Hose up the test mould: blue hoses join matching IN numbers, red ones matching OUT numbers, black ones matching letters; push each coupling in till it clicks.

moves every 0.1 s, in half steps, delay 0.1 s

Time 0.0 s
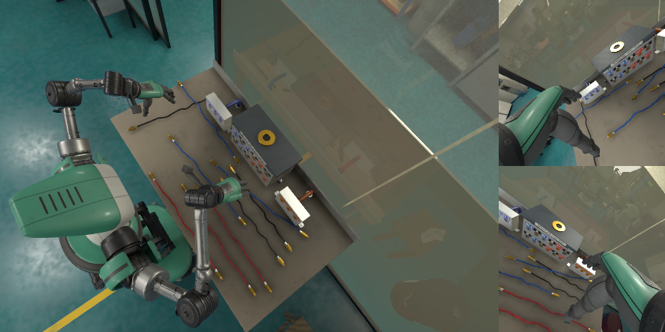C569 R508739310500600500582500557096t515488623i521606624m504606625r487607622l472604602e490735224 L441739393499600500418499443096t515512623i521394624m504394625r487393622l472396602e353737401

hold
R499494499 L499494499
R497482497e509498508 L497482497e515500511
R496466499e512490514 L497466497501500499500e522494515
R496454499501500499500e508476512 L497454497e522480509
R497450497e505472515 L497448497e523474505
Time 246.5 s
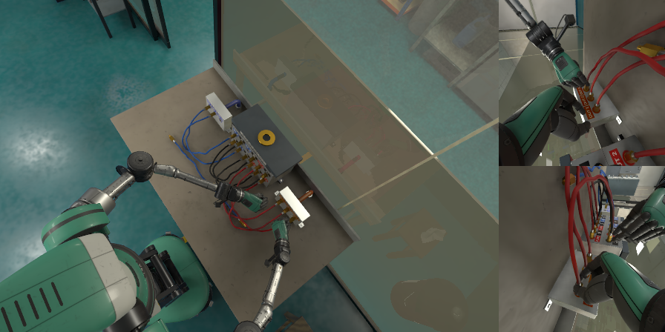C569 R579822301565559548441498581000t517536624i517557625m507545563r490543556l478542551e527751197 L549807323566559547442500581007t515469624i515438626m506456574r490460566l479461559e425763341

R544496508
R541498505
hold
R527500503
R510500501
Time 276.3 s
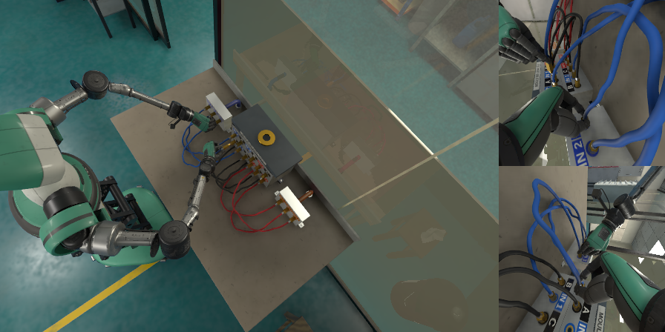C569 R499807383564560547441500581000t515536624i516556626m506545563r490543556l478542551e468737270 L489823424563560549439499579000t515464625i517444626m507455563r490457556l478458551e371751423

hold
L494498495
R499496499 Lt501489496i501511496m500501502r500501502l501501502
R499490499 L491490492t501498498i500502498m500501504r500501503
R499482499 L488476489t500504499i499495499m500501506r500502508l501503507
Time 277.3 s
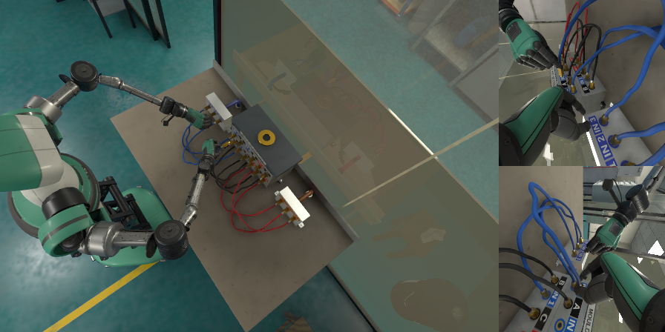C569 R498800383564560547441500581000t515536624i516557626m506545563r490543556l478542551e467731270 L483806420564559549439499579006t515468624i515437626m507457573r490460565l478461558e363745428

R526486478t501507498i502491497l500500501 L502430453500502500500l501500501
R541492464501502501500m500500501r500500501 L526452442i500501500l501500501
R554500455i501491497l501500501 L547476437500502500500
R561518463501502501500m500500502 L551496441500502500500
R558534477 L542502454499502499500
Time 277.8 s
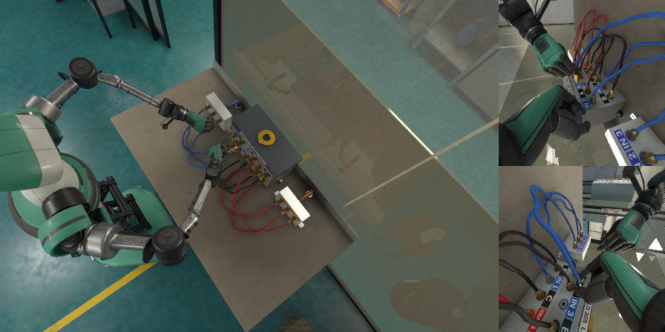C569 R508799375565560547442499582000t515536624i516557626m506545564r490543557l478541552e466729265 L489793406564560548441499580006t515469624i515438626m507457574r490460566l479461559e366738427

R542542498 L523506475
R525538512 L505504494
R510524512 L499502501
R504508504
hold
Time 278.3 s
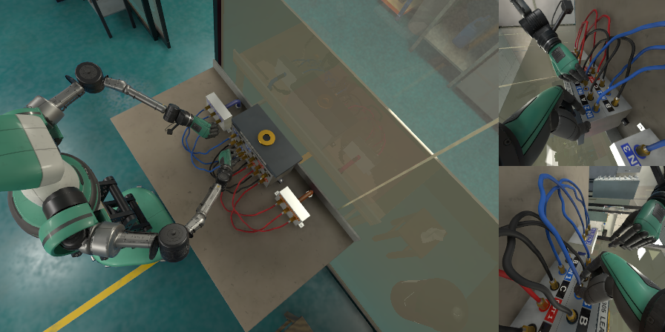C569 R517808375565560547442498582000t515536624i516557626m506545565r490543557l479542552e467737268 L493794401565560547441500581006t515469624i515438626m507457574r490460566l479461559e371741423

R500500500
hold
hold
hold
hold
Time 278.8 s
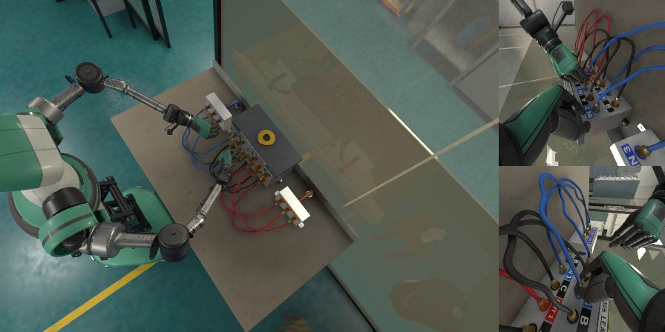C569 R517808375565560547443498582000t515536624i516557626m506545565r490543557l479542552e467738268 L493794401565560547441500581006t515469624i515438626m507457574r490460566l479461559e371741423

R503500506501498499500
R505500513503498497500
R508500512
R506500508
R506500503
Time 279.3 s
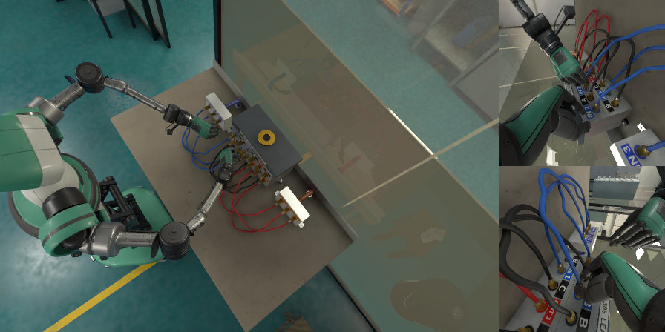C569 R518808377565559548442498581000t515536624i516557626m506545565r490543557l479542552e468740270 L493794401565560547441500581006t515469624i515438626m507457574r490460566l479461559e371741423

R506500500
R506500500
R507500501
R507500504
R509498508
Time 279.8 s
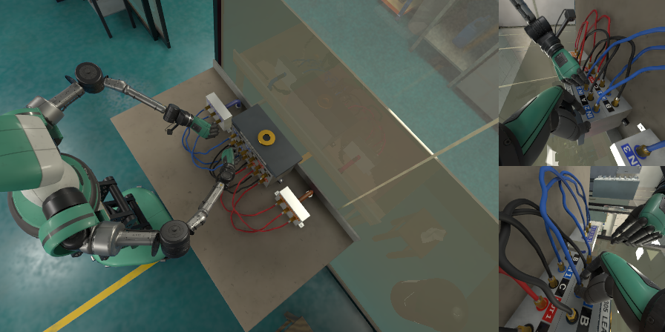C569 R520808377565559548442498581000t515536624i516557626m506545565r490543557l479542552e468740271 L493794401565559547441500581006t515469624i515438626m507457574r490460566l479461559e371741423

R512496508t501508498i502490497
R516496506t500510497i502488496m500500499
R516498506501500499500t500511497i502487496
Rt500513496i502486495m500500498r499500499l500500499
Rt500514495i502485494
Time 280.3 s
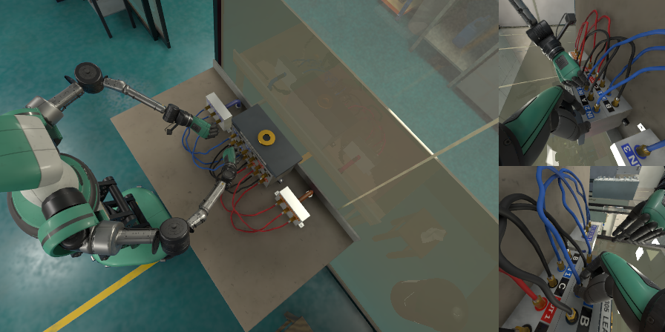C569 R521809378565559549441498581000t517536624i516556626m506545564r490543557l479542552e468741274 L493794401565559547441500581006t515469624i515438626m507457574r490460566l479461559e371741423

Rt500516495i503483494
hold
hold
R520498505i501483493
R533498506
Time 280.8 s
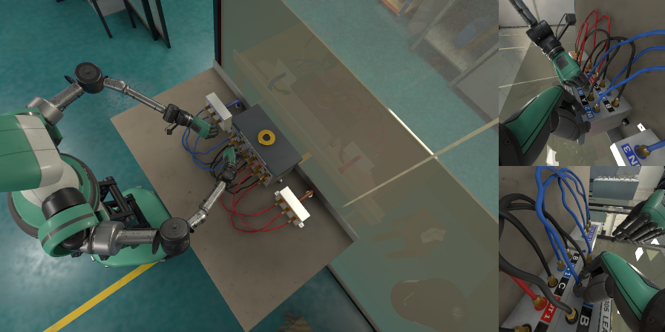C569 R522808378565559549441498581000t518536625i519556626m506545563r490543556l478542551e468741273 L493794401565559547441500581006t515469624i515438626m507457574r490460566l479461559e371741423

R540496507
R544492511
R546494509
hold
R527502503
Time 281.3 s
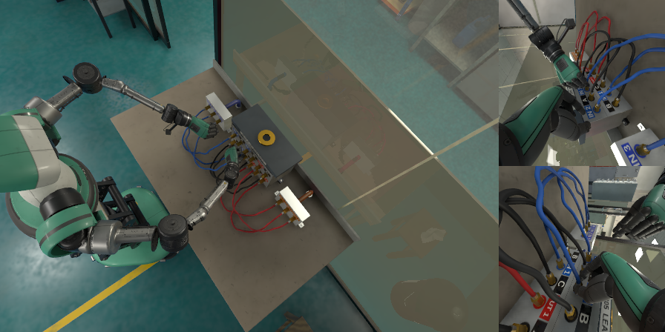C569 R523808379563559550440497580000t518537624i517557626m506545563r490543556l478541551e467741277 L491793401565559548441500581006t515469624i515438626m507457574r490460566l479461559e371741423

R510502501
R497502500
R486502498
R486500498
R489500498t500514495i502484494
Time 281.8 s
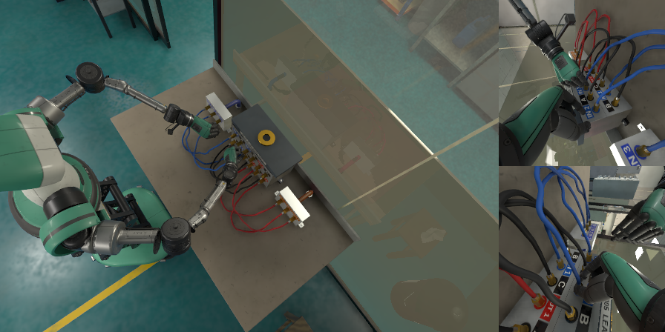C569 R522808379565558548442498581000t515536625i516556626m506545563r490543556l478541551e468741273 L493794401565560547441500581006t515469624i515438626m507457574r490460566l479461559e371741423

Rt501516495i503483494
hold
hold
R493500496t501512496i500489496m500500502r500499502l500499501
R493498493t500503498i498499498m500499507r501497504l501499503
R491490492t501497499i499506499m500500508r500498508l500499505
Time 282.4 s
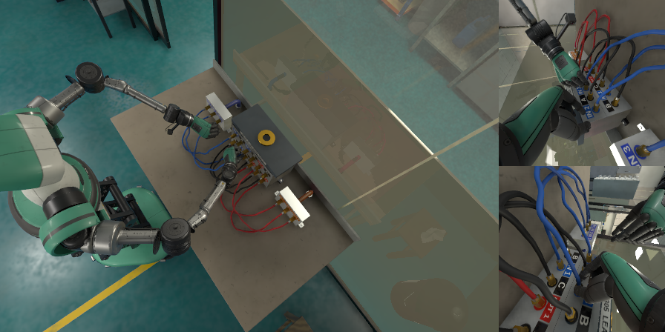C569 R522808379565558549442498581000t514535625i518555626m506545564r490542557l478541551e468741273 L493794401565560547441500581006t515469624i515438626m507457574r490460566l479461559e371741423

R487478491i499506499m500499507r500499507l500499504
R471456482t501497500i499506500m500500505 L494494495
R457440469i499503500r500500502l500500502 L490492493
R450434463r500500501 L476480481
R447436460r500500501l501500502 L463470472
